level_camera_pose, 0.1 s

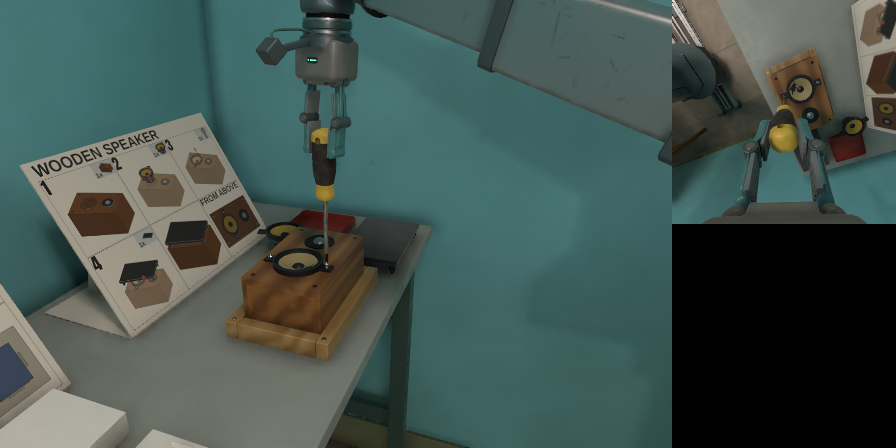R -19 170 669, -5 100 -6, -74 0 67, 32. Base. Camera 466, -1 40 92, 100 1 0
R495542417495600494426500567032 B500500500

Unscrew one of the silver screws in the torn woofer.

R495542417493600498479500598023
